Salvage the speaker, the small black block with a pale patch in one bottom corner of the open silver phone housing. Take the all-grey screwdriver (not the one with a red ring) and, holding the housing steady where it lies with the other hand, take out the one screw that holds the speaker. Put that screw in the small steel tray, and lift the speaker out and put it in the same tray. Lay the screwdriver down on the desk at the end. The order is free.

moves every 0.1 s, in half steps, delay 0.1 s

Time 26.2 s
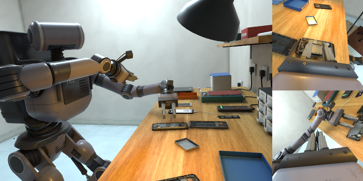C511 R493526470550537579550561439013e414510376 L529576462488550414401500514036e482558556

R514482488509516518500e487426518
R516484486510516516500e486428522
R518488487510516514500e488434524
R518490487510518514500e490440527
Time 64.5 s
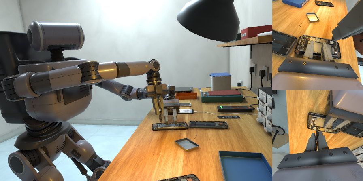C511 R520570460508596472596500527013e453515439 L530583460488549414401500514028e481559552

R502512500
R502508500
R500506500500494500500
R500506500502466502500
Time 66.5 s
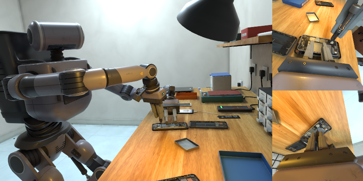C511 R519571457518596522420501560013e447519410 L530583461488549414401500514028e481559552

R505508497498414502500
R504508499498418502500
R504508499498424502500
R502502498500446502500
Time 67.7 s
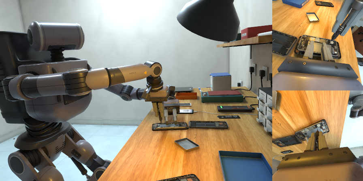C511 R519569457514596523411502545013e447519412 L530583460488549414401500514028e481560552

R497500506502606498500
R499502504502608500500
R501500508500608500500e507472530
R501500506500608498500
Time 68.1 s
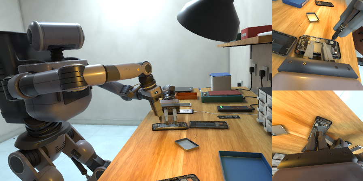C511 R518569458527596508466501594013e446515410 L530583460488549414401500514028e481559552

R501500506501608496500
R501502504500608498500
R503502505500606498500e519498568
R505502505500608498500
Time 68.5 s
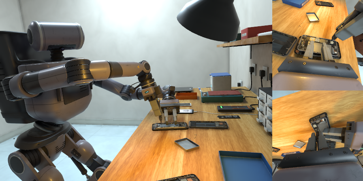C511 R519569459526596487542501591013e450512420 L530583460488549414401500514028e481559552

R506500503500608498500
R506502503500600498500
R504502503500562498500
R502502500500524500500
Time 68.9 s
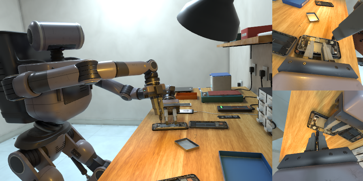C511 R520569460511596473593500537013e453514437 L530583460488549414401500514028e481559552

hold
R500502500500500500500
hold
R502500498
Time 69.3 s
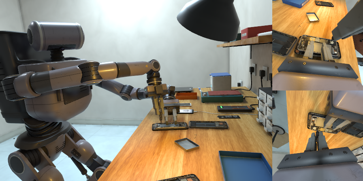C511 R520570460508596472596500527013e453515440 L530583461488549414401500514028e481559552

hold
hold
R500506500498500500500
R500510500496500499500
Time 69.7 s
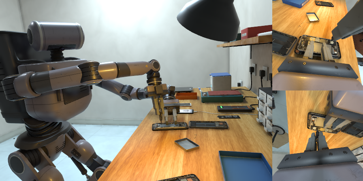C511 R520569460508596472596500527013e453515440 L530583460488549414401500514028e481559552

R502512500
R502510500
hold
R500504500500494500500e499492494
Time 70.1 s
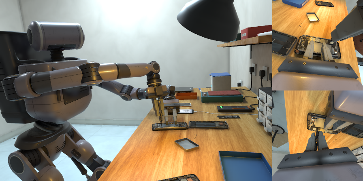C511 R520571460508595470596500527013e453516440 L530583460488549414401500514028e481559552

R498504498502466500500e500484464
R498504498502434502500
R496504497502418502500
R496504497500416502500
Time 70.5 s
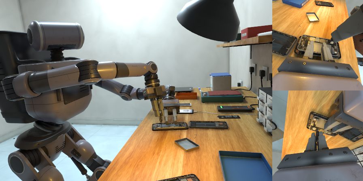C511 R519571460515595473587500549013e453513434 L530583460488549414401500514028e481559552

R497504495500414502500e486494435
R499504496499414504500
R499504496499414504500
R499504494499414504500e484506451
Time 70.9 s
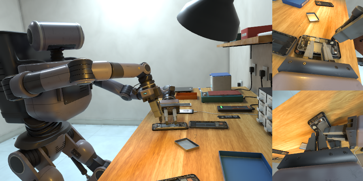C511 R519571459527595486544501590013e450512420 L530583460488549414401500514028e481559552

R499504494500414502500
R501504494499414504500
R501506492499414504500
R503506492499414504500e493514483
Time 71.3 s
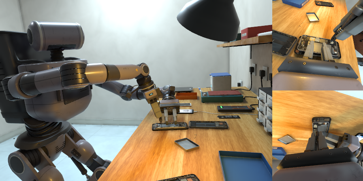C511 R518571459530595504484501599013e447514411 L530583460488549414401500514028e481559552

R503506492500416502500
R503506494498414502500
R503506494498414502500
R505506495498414502500
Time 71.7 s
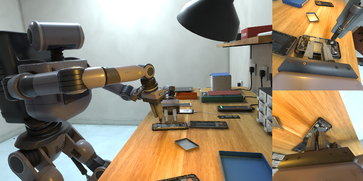C511 R519571458522596520430501571013e446518408 L530583460488549414401500514028e481559552

R505506495498414502500
R505506497498416502500
R505506497498422502500
R504506499498428502500
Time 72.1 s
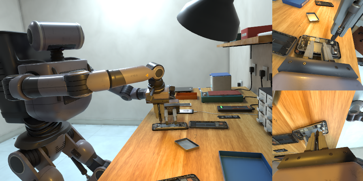C511 R520571457506596528402501518013e449521416 L530583460488549414401500514028e481559552

R504502501498446502500
R502492500498474502500
R500488498500510500500
R500490498500544498500e488490439
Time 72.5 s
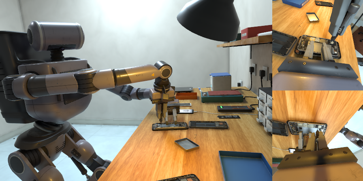C511 R520570457495596527402500480013e452521429 L530583460488549414401500514028e481559552

R498496498500568498500
R496498501500584500500
R496500501500598500500
R495500503500606498500e479482452
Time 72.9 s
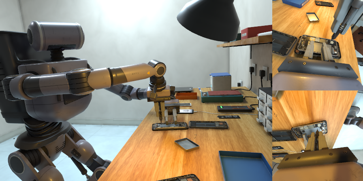C511 R520569457507596527403501522013e449520415 L530583461488549414401500514028e481559552

R497500504502606498500
R497500504502606498500e493470491
R497502506500608498500
R499500506500608498500
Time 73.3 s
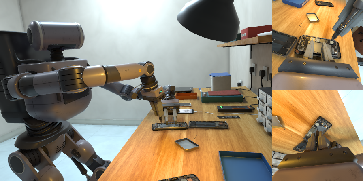C511 R519569458525596515445501583013e446515409 L530583460488549414401500514028e481559552

R501500506500606498500e512474538
R503500507500606498500
R503500507500608498500
R503502507500608498500
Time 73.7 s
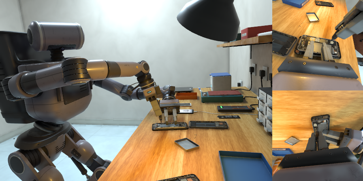C511 R519569459529595493517502598013e448510416 L530583460488549414401500514028e481559552

R506500503500608498500e516500576
R506500503500608498500
R506500503501606496500
R502504502500576498500
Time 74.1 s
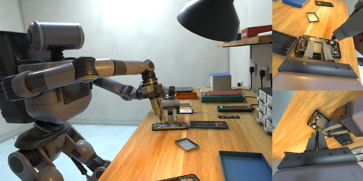C511 R520569460517595475581501558013e452511432 L530583460488549414401500514028e481559552

R500502500500534498500
hold
R502500500500500500500
hold
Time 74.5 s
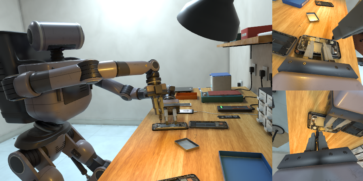C511 R519569460509595471596500527013e453513439 L530583460488549414401500514028e481559552

R502502500
hold
R502506500498500500500
R502512500
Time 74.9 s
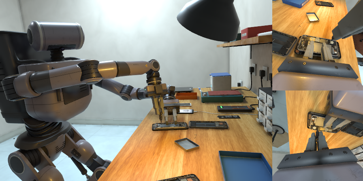C511 R520569460508595470596500527013e453514440 L530583460488549414401500514028e481559552

R502514500498500500500
R500514500
R500510500
hold
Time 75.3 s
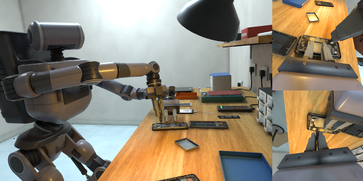C511 R520571460509595469596500527013e453515441 L530583460488549414401500514028e481559552

R500508500500476502500
R498506500500442502500e495482444
R496506497502420502500
R497506495502414502500
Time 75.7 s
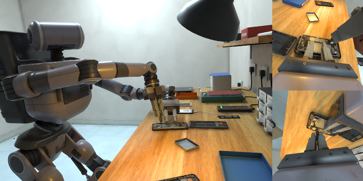C511 R519571460516594472586500551013e453513436 L530583461488549414401500514028e481559552

R497506495500414502500e487488433
R497504495499414504500
R497504495499414504500
R499504494499414504500
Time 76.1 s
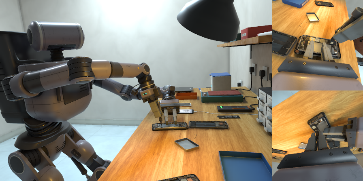C511 R519571460529595486541501591013e450510421 L530583460488549414401500514028e481559552

R499504494499414504500
R501504492499414504500e486512461
R501506492500414502500
R501506492500414502500
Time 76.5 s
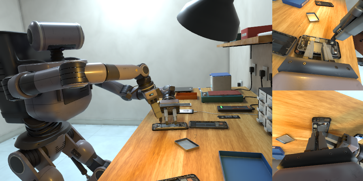C511 R518571459531595505480501598013e447513411 L530583460488549414401500514028e481559552

R503506494497416504500
R503506494497416504500
R503506494497414504500
R503506494500414502500e515518523
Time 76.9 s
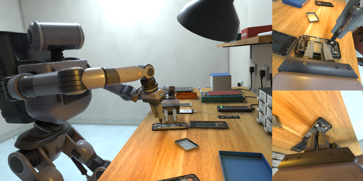C511 R519571458522595521428501569013e446518408 L530583460488549414401500514028e481559552

R505506495498414502500
R505506497498414502500
R505506497498420502500
R504506499498430502500
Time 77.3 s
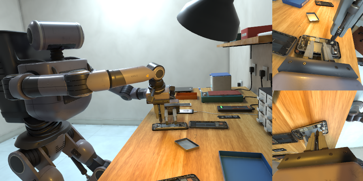C511 R520571457505595530401501515013e449521415 L530583460488549414401500514028e481559552

R504504499498440502500
R504496501498462502500
R502490500498490502500
R500488498498524500500
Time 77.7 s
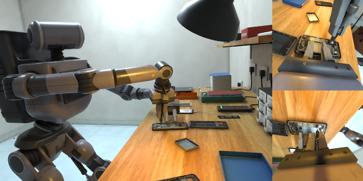C511 R520571457494596529402500480013e453521429 L530583460488549414401500514028e481559552

R498494498500552498500
R496498499500568498500
R496498501502584498500
R495500503500598498500
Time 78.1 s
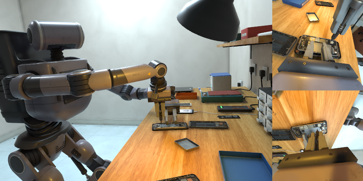C511 R520569457506596528402501518013e450521418 L530583460488549414401500514028e481559552

R496502501500606498500
R497500504502606498500e490480476
R497500506502606498500
R497500506502608498500
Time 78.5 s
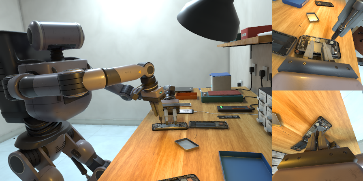C511 R519569458525595517440502580013e446519408 L530583460488549414401500514028e481559552

R499500508500608498500e513474531 L500516502
R503500507500608500500e517478545
R503500507500608498500 L500514502
R503502505500608498500
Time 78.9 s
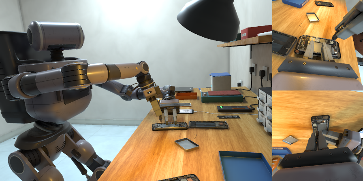C511 R519569459531595495512502599013e448514413 L530583460488549413401500514028e481559552

R503500505500608498500e519490572
R503500505500606498500
R504500503501606496500
R506502503500602498500
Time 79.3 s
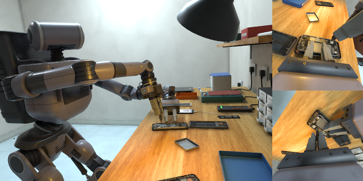C511 R519569460519595475578501562013e452513427 L530583460488549414401500514028e481559552

R504502501500568498500
hold
R501502496
R502502500500500500500
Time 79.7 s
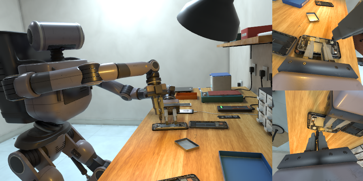C511 R520569460509595469596500527013e453516440 L530583460488549414401500514028e481559552

R502502500
hold
hold
R500506500498500500500
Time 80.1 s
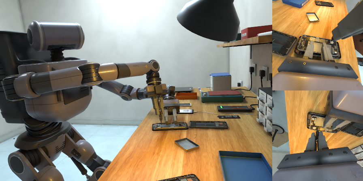C511 R520569460509595469596500527013e453516440 L530583460488549414401500514028e481559552

R500510500
R500512502498500500500
R500512500
hold
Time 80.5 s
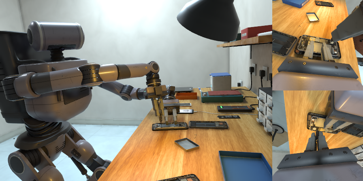C511 R520571460509594468596500527013e453517440 L530583460488549414401500514028e481559552

R500506500500496500500
R500506500500470502500
R498506500500438502500e495486441
R498506498502418502500
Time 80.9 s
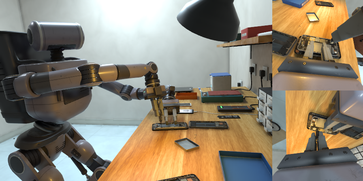C511 R519571460514594468592500540013e453517438 L530583461488549414401500514028e481559552

R497506495502412502500
R499506496501412504500e485492431
R501506496501414504500
R501506496499414504500
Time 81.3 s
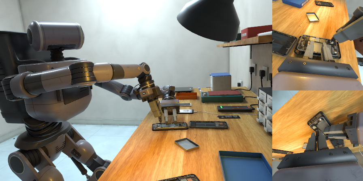C511 R518571460528594482552501585013e451514423 L530583460488549414401500514028e481559552

R501506496500414502500
R501506494502412502500
R503508494502412502500e484514459
R503508496500412502500
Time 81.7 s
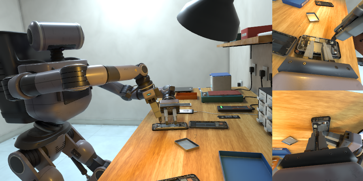C511 R518571459532595501494501600013e447515411 L530583460488549414401500514028e481559552

R503508496500412502500
R505508497500414502500
R505508497500414502500
R505508497500412502500
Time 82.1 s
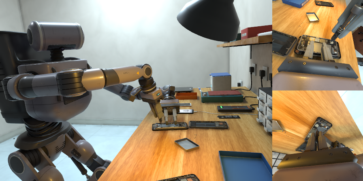C511 R519571458525595518437502578013e445519407 L530583460488549414401500514028e481559552

R505508497502412502500
R504508499500414502500e520510540
R506508501500414502500e523504556
R506508501500420502500e525502569
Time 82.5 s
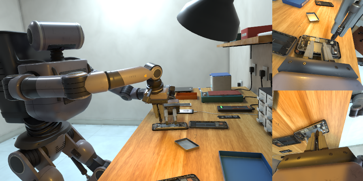C511 R520571457509595529404501528013e447522412 L530583461488549414401500514028e481559552

R504508503500428502500e523500581 L500516500
R504504503500442502500
R501496504500466500500 L500514502
R500492502502498500500
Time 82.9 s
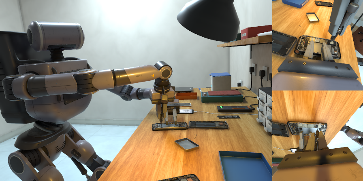C511 R520571457494595530402500482013e452522427 L530583460488549413401500514028e481559552

R500490500502532500500
R498494498500556498500
R496498499500568498500
R496500499500584498500e475492429
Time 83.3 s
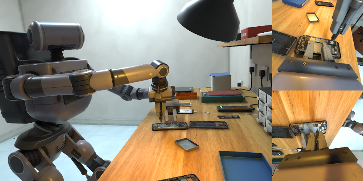C511 R520569457503595530400501507013e451521420 L530583460488549414401500514028e481559552

R498502502500600500500
R495500503500606498500
R497500504502608498500
R497500506502608498500
